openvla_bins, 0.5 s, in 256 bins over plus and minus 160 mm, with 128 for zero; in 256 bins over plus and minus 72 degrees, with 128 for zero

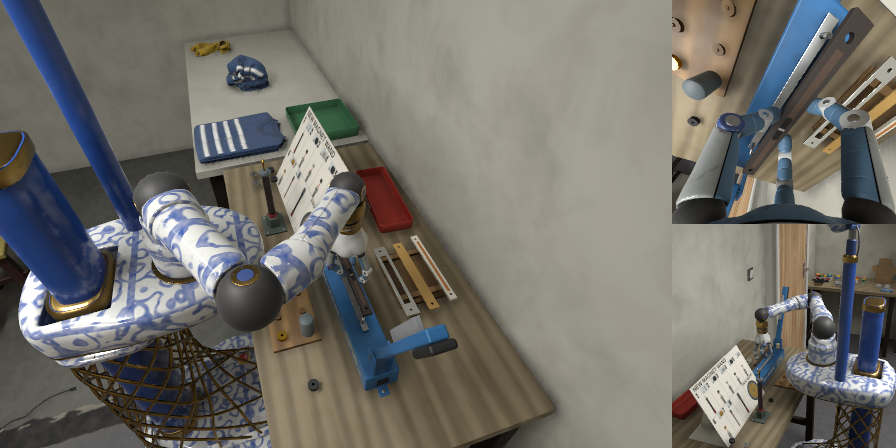R 32 116 972, 3 74 67, 96 -22 20, 40, tips 0 -13 146, 30 19 148, -30 19 148. Base. Camera 1642, -2 -72 -69

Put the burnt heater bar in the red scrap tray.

179 79 141 130 133 126 45 128 128 128 128 128 128 128 128 128 128 128 128
